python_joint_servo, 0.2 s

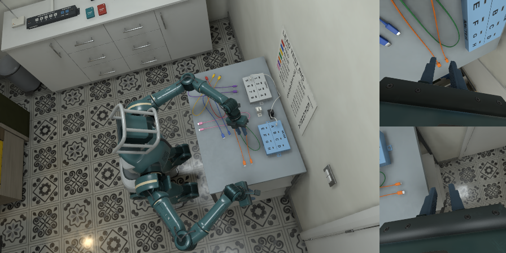R joints 117 67 -101 101 -91 80 34, 518 -359 166, 43 1 -90, -1 -100 -1, 26. L joints 93 20 -81 76 -83 71 109, 567 -9 117, 18 -45 -87, 76 -50 41, 29. Torso joints 254. Base. Camera 402 -608 1699, -7 41 -91, 97 -19 -16
right.servo_j([2.038, 1.175, -1.760, 1.761, -1.588, 1.397, 0.596])
right.gripper.move(0.026)
left.servo_j([1.620, 0.356, -1.421, 1.329, -1.457, 1.248, 1.901])
left.gripper.move(0.029)
torso.move(0.254)
base.move(0.000, 0.000, 0.000)

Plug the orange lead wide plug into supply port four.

right.servo_j([2.038, 1.176, -1.760, 1.761, -1.588, 1.396, 0.595])
left.servo_j([1.590, 0.240, -1.389, 1.201, -1.367, 1.257, 2.033])
